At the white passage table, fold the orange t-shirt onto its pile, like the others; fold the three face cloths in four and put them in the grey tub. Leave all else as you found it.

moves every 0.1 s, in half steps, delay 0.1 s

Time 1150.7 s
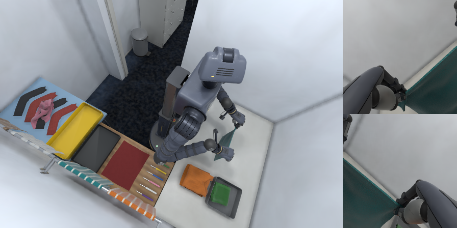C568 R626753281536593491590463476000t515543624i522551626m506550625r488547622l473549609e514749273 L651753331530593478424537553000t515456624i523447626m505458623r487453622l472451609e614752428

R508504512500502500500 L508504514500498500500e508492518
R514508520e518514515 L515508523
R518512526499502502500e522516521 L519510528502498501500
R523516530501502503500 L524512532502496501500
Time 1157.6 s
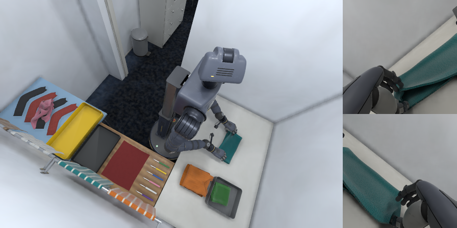C568 R644820288540590482581456462039t515520624i522575626m504573625r487574622l471576610e531758292 L671820337536590475425544550039t515481624i521425626m503428625r487426622l471423610e593755422

Rt500499500 Lt500501500i500492498m502489499
Rr500503500 Lt500497500
Li500501499
Li500503500m500500501
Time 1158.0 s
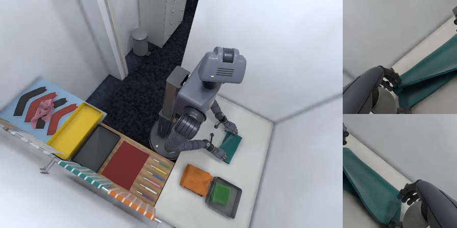C568 R644820289540590482581456462048t515515624i521579625m504578625r488579621l472581609e531758292 L671820337536590475425544550056t515486624i521414624m505416624r488421622l473419609e593755422

Li499505501m500501501
Li499506501m500502500
Li499506501m500502500
Li500505501m500502500
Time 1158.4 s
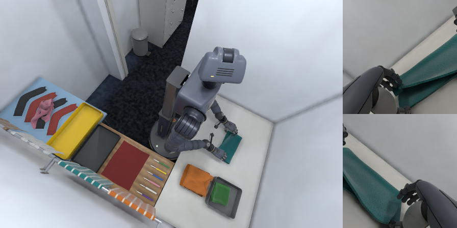C568 R644820289540590482581456462048t515515624i521579625m504578625r488579622l472581609e531758292 L671820337536590475425544550052t515485624i521418624m505419625r488421622l473419609e593755422

Li500504501m500502501
hold
R497500501 L497500501i500502500
R497500503 Lm499501500
R495498502 L495498502i500499500
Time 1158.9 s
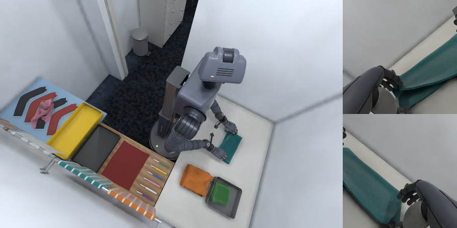C568 R644820289540590482581456462048t515515624i521579625m504578625r488579622l472581609e531758292 L671820337536590475425544550048t515485624i521423626m505421626r488421622l473419609e593755422

L495498502
R496498500 L495498502
R495498502 L497498503
R497496503 L497496501
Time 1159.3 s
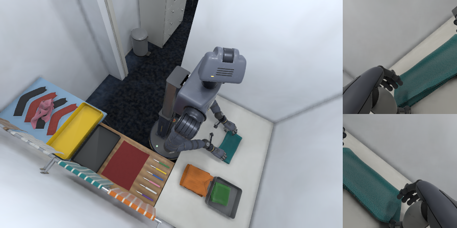C568 R643820289540590482581456462048t515515624i521579625m504578625r488579622l472581609e530758292 L670820338536590475425544550048t515485624i521422626m504422626r488421622l473419609e592755422

R497496501 L497496501
R497494501 L497494503
R497490501 L497492503
R497486503 L497486501
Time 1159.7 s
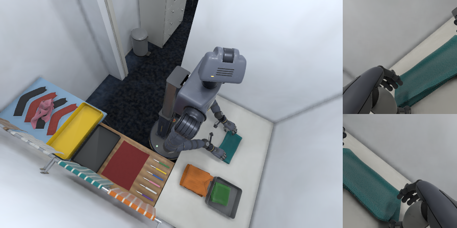C568 R642819289540590482581456462048t515515624i521579625m504578625r488579622l472581609e529757292 L670819338536590475425544550048t515485624i521422626m504422626r488421622l473419609e592755423

R495484502 L496482500
R495480502 L497478501
R497474501 L497474501
R499474502 L497474501
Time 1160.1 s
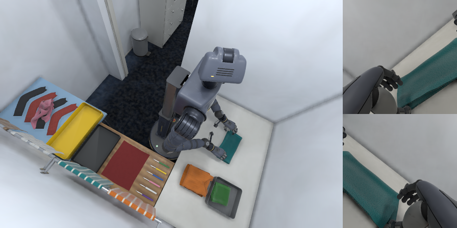C568 R641815290540590482581456462048t515515624i521579625m504578625r488579622l472581609e527757292 L669815339536590475425544550048t515485624i521422626m504422626r488421622l473419609e593754426

R497478501 L497480501
R498488499 L499488502
R500496500 L500496500
hold
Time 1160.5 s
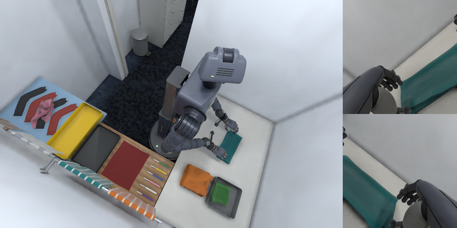C568 R641811290540590482582456462048t515515624i521579625m504578625r488579622l472581609e525757291 L669810339536590475425544550048t515485624i521422626m504422626r488421622l473419609e594753429

hold
R502502501 L502502501
R506506502501500503500 L506504500502500501500
R507508505 L512508502503500503500
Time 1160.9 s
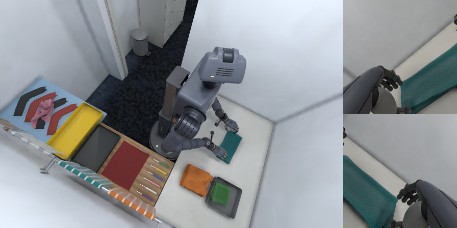C568 R641811290540590482582456462048t515515624i521579625m504578625r488579622l472581609e526757291 L669811339536590475425544550048t515485624i521422626m504422626r488421622l473419609e595753429

R509510505501500503500 L516512502
R511512506502500505500 L518514502503500503500
R512516507502500505500 L518516502504500506500
R512518509502500505500 L520516503504500506500
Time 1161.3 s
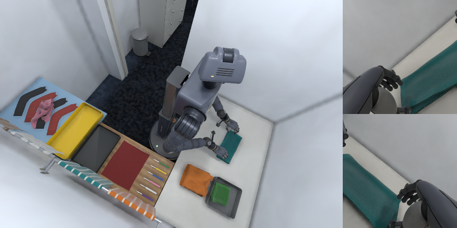C568 R643814292537591483583460461048t515515624i521579625m504578625r488579622l472581609e528757292 L672814339534591477424541551048t515485624i521422626m504422626r488421622l473419609e599753429

R512516507504500508500 L518518502504500506500
R509518503504500508500 L516518502504500506500
R508520503504500506500 L513520500504500506500
R506518500 L509520499
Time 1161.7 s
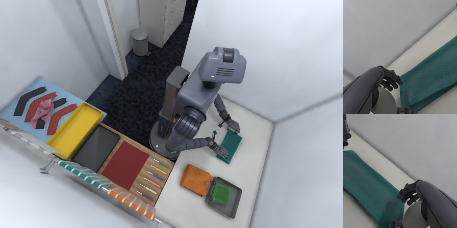C568 R645818293532594486585465460048t515515624i521579625m504578625r488579622l472581609e533758292 L676818340529594480422535552048t515485624i521422626m504422626r488421622l473419609e605753428

R503518499 L504518500499500502500e509502493
R500514500 L503514499
R500510500 L502510501
hold
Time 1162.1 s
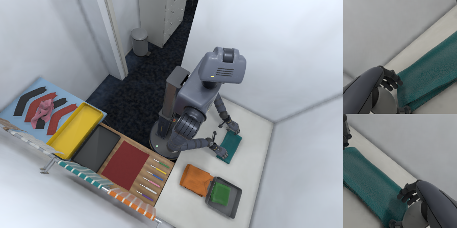C568 R646821293531594486585466460048t515515624i521579625m504578625r488579622l472581609e535758293 L677822340528594480422534552048t515485624i521422626m504422626r488421622l473419609e607753427

L500502500
hold
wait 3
R499502497 Lt499500501
R500502496
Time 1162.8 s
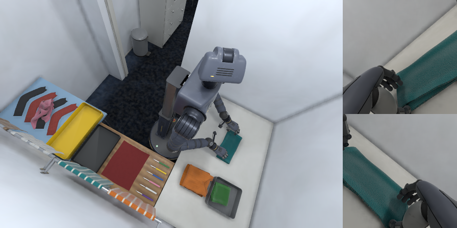C568 R646822293531594486585466460048t515516624i521579625m504578625r488579622l472581609e535758293 L677822340528594481422534552048t515485624i521422626m504422626r488421622l473419609e607754426

R499502491t499499500
R498502489t499498501
R496502488e499498487
R496502488
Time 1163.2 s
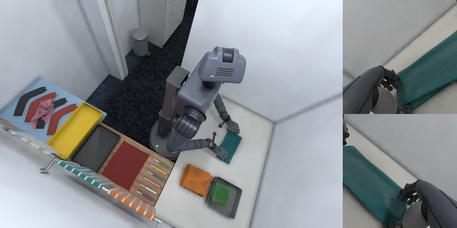C568 R645822291531594486585466460048t516516625i521579625m504578625r488579622l472581609e535758293 L677822340528594480422534552047t515484625i521422626m504422626r488421622l473419609e607754426

R497502486t498498500
R497502484t497497500
R495502483 Lt499501499
R495502485t496497500
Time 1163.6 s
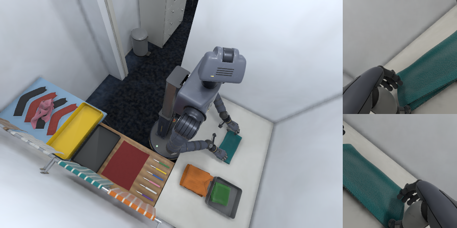C568 R645822289531594487585466460048t516516625i521579625m504578625r488579622l472581609e534758290 L677822340528594480422534552047t515484625i521422626m504422626r488421622l473419609e607753426

R496502488 Lt499502499
R498502489
R497502490
R498502493
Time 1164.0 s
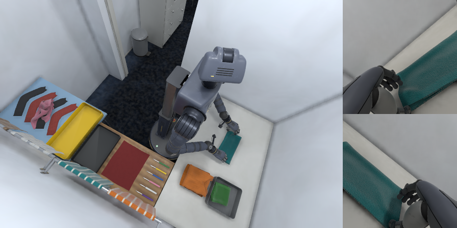C568 R644822286531594487585466460048t515515625i521579625m504578625r488579622l472581609e533757288 L677822340528594480422534552048t515485624i521422626m504422626r488421622l473419609e607754426

hold
R499504497497500501500t497497499
Lt499501501
R501502498
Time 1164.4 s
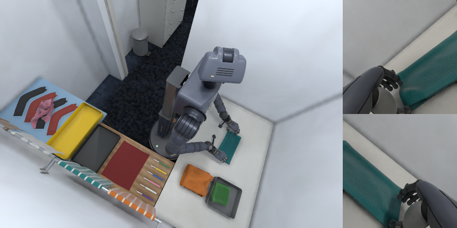C568 R643822286531594486585466460048t515516624i521579625m504578625r488579622l472581609e533757288 L677822340528594480422534552048t515485624i521422626m504422626r488421622l473419609e607754426

R501502498500500500500
Rt498498500 L500500500
L499490502
R501500498 L499480502502500501500
R501494496502498505500t499498500 L502474501504498506500
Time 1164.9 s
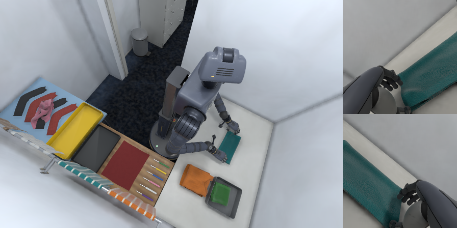C568 R644822286531594486585466460049t514515624i521579625m504578625r488579622l472581609e533757288 L677820340528594481422534552048t514485625i521422626m504422626r488421622l473419609e607753427

R502486494505498510500t499498501 L506470500508496514500t500499500
R503468491507496515500t500499501 L513468500513496522500
R504454489509492521500t501502500 L516468502518496526500t501499500
R505450487509490522500t502502500 L515474501519502524500
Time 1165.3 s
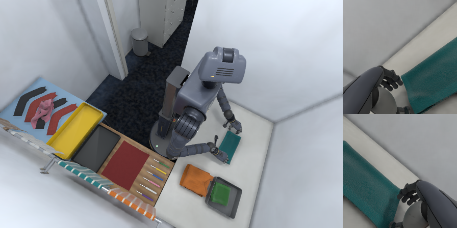C568 R644817284522597490589476461050t513513625i521579625m504578625r488579622l472581609e534756282 L678814341517598489417520552048t514485625i521422626m504422626r488421622l473419609e617750430

R501454485507486522500 L511484498516508521500
R498462482504480518500 L511490493512518515500
R496468477503474516500 L510494489509528510500
R493470472503474516500 L511496487510530508500
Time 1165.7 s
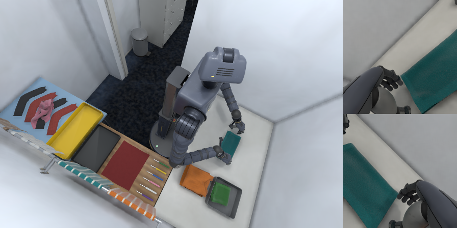C568 R643808281508600496596492472049t515515624i521579625m504578625r488579622l472581609e539752269 L681811340503600499421503561048t515485625i521422626m504422626r488421622l473419609e631746430

R494468466503474514500 L510498484510530508500
R491466460501474513500 L510498484510532508500
R488466457501474515500 L510498484508532507500
R486466457503472516500 L511498483508530507500
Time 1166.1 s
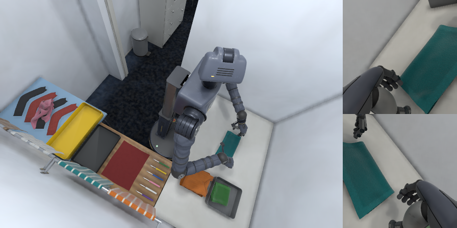C568 R641801273497600497600503492049t515515624i521579625m504578625r488579622l472581609e541744254 L683810337498600507438493578048t515485625i521422626m504422626r488421622l473419609e642740427

R487466455503472516500 L510498484510530508500
R486470457503474516500 L507498486510532508500
R486474458501474513500 L507500488508532507500
R485478460502474511500 L503500491506530507500
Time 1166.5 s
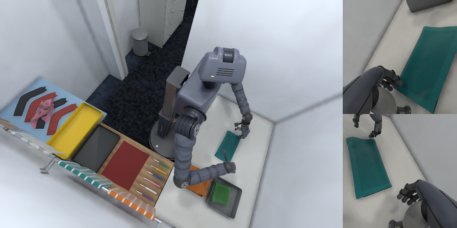C568 R637793263486599496598514513049t515515624i521579625m504578625r488579622l472581609e544733242 L684810334495599515459484590048t515485625i521422626m504422626r488421622l473419609e651736422

R483480464502474511500 L502498494507530505500
R483480466500474504500e497466473 L501498496503532503500
R482484468499472497500 L498502499497534501500
R481486470500472494500 L498504499496532500500
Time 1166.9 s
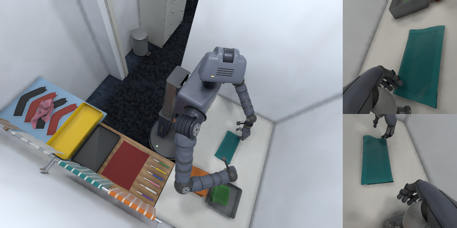C568 R634789255482598493593519533049t515515624i521579625m504578625r488579622l472581609e544725235 L685810333496598519483480596048t515485625i521422626m504422626r488421622l473419609e656733417

R481486470500472494500 L498504499496532500500
R482486468500472494500 L498504499496534500500
R482488468500472494500 L497506501496534500500e510492491
R482488468500474494500 L497508501496532500500
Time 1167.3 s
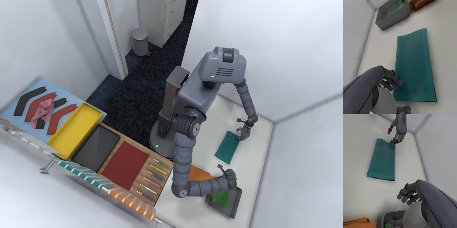C568 R630786248489599490584515552049t515515624i521579625m504578625r488579622l472581609e540720232 L685811333500599517508484598048t515485625i521422626m504422626r488421622l473419609e658731416

R484488468500474494500 L499508502496532500500
R483490470500472494500 L497508501495534502500
R481492470498472493500 L497508501496532500500
R483496472500474496500 L497510501496530500500
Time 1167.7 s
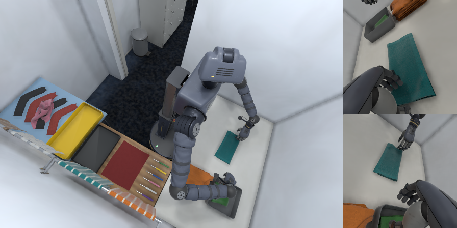C568 R626784241496599489572511569049t515515624i521579625m504578625r488579622l472581609e536717230 L684813333503599512532487594048t515485625i521422626m504422626r488421622l473419609e659731413

R486498475500478496500 L497508501496526500500
R492498482500484496500 L499506502498518499500
R493498489501490498500 L499504502498512499500
R496500494500494500500
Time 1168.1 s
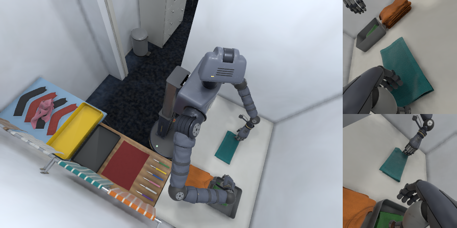C568 R624783236501599488561508579049t515515624i521579625m504578625r488579622l472581609e535715229 L684815333505599509548489587048t515485625i521422626m504422626r488421622l473419609e659731410

L499502502500502500500
R499500502500500500500
hold
R500500500
L500504500497500501500
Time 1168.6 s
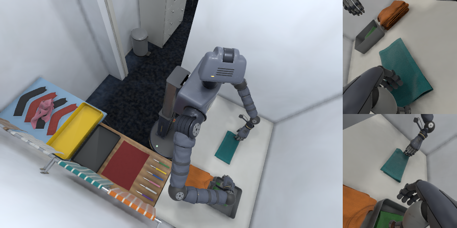C568 R624783236502599488560508580049t515515624i521579625m504578625r488579622l472581609e535715229 L684815333505599509550490586048t515485625i521422626m504422626r488421622l473419609e659732409

L499508502494500504500
L499514502492502505500
L501518503489502507500
L501524503486500510500
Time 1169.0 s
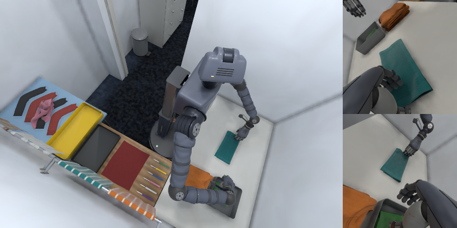C568 R624783236502599488560508580049t515515624i521579625m504578625r488579622l472581609e535715229 L684817333503600505550494586048t515485625i521422626m504422626r488421622l473419609e658733408

L499526504484500509500
L499524504485502507500
L499520502486502508500
L499516502491500507500
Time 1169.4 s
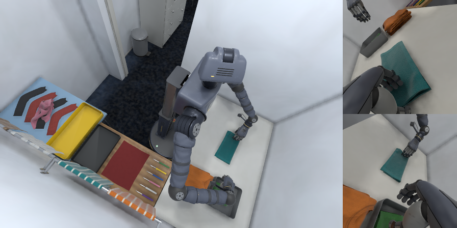C568 R624783236502599488560508580049t515515624i521579625m504578625r488579622l472581609e535715229 L684822334496600493551508586048t515485625i521422626m504422626r488421622l473419609e655736405

L499512502494500504500
hold
L497506501
Lt499500500
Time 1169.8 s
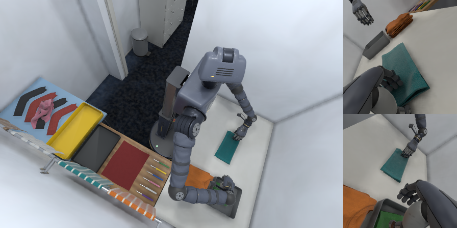C568 R623783236502599488560508580049t515515624i521579625m504578625r488579622l472581609e535715229 L684824334493599488551514585048t515485625i521422626m504422626r488421622l473419609e654737402

hold
Lt499496500i500505500m500505500r500504500l500503500
L498506499497500501500t500495500r500505500l500504500
L497506497i500505500m500506500r500505500l500504500
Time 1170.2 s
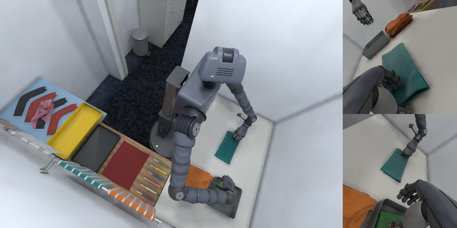C568 R623783236502599488560508580049t515515624i521579625m504578625r488579622l472581609e535715229 L684824334493599488551513585045t515484625i521425626m504424626r488423622l473421609e654737402

L495506496497502503500t499495500i500506500m500506500r500505500l500504500
L495506496497502503500t499495500i500506500m500506500r500505500l500504500
L496506494495500502500t500495500i500506500m500506500r500505500l500504500
L496508494495500502500t500494500i500506500m500506500r500505500l500504500
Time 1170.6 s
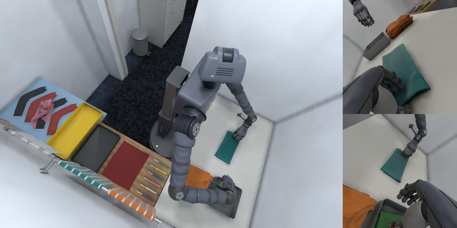C568 R623783236502599488560508580049t515515624i521579625m504578625r488579622l472581609e535715229 L683824333492599487551516585036t515483625i521432626m504431626r488430622l473426609e654738401

L493508495495500502500t499493500i500506500m500506500r500505500l500504500
L493508495494500504500t499493500i500506500m500506500r500505500l500505500
L493508495t500492499i500506499m500506499r500505500l500505500
L493508495494500504500t500492499i500506499m500506499r500505500l500505500
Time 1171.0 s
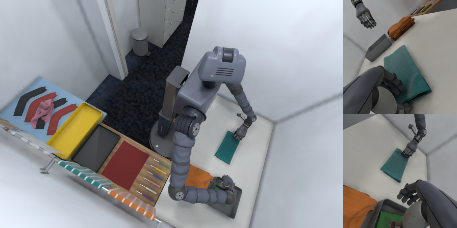C568 R623783236502599488560508580049t515515624i521579625m504578625r488579622l472581609e535715229 L683824332491598483550519584025t515479625i521439626m504439626r488436622l473431609e653738401

L493508495493500506500t500492500i500506500m500506500r500505500l500505500
L493508495493500506500t500494500m500505500r500506500l500505500
L494508493494500504500t500494500i500505500m501505500r500506500l500505500
L493508495495500502500t500493500i500506500m501506500r500506500l500505500
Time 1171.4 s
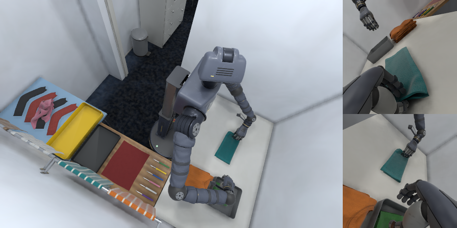C568 R623783236502599488560508580049t515515624i521579625m504578625r488579622l472581609e535715229 L682824331488597479550524583012t515473625i521445626m504445626r488443622l472438609e653739399

L493508495t500493500i500506500m500506500r500506500l500506500
L494506493t500493500i500506499m500506500r500506500l500506500
Lt500493500m500505499r500506499l500506500
L495508496t501488497i499506498m500504498l500507500
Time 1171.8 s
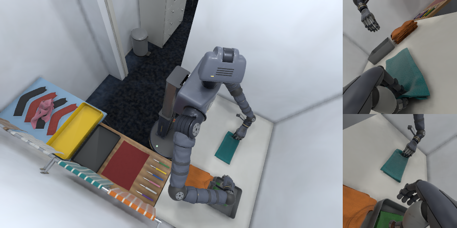C568 R623783236502599488560508580049t515515624i521579625m504578625r488579622l472581609e535715229 L681824330487597478549526583003t515468625i521450626m504451626r488450622l472445609e652739398

L495508496t503470488i498516493m501509495
Lt506456476i497525487m502514492
Lt507453471i497528484m502515491
Lt507454472
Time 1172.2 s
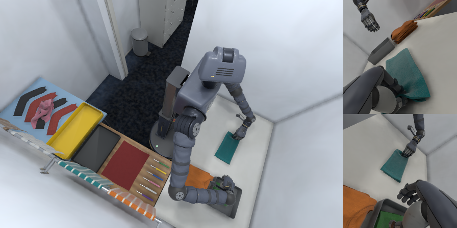C568 R623783236502599488560508580049t515515624i521579625m504578625r488579622l472581609e535715229 L681824330487597477549526583000t515464625i521450625m504453625r488453621l472451610e652739398

Lm502513492
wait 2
L497502501
L496496500
L496488499
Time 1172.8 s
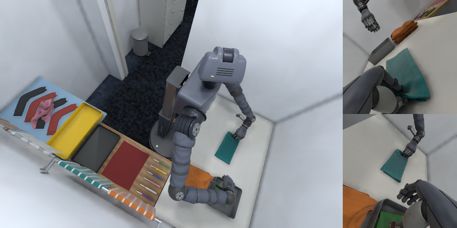C568 R623783236502599488560508580049t515515624i521579625m504578625r488579622l472581609e535715229 L681824329487597477549526583000t516464624i521450626m504453625r488453621l472451609e652739398

L499480497
L498472495505500498500
L495468492511500493500e514486533
L493468491514500492500e516482532
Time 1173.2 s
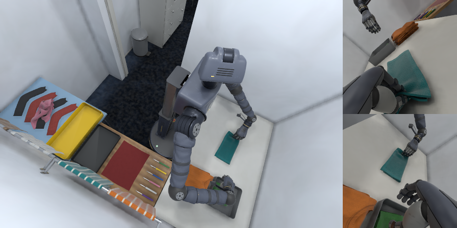C568 R624783236502599488560508580049t515515624i521579625m504578625r488579622l472581609e535715229 L681820329488597479550524583000t516463624i521450626m504454625r488453621l472451609e652739402

L492470488511500493500e515486523
L492474488508500495500
L495476490508500496500
L496482492505500498500
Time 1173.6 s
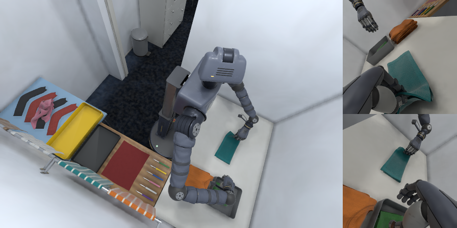C568 R624783236502599488560508580049t515515624i521579625m504578625r488579622l472581609e535715229 L679813327493599488551514585000t516463624i521450626m504454625r488453621l472451609e655735408

L495488496503500499500
hold
hold
hold
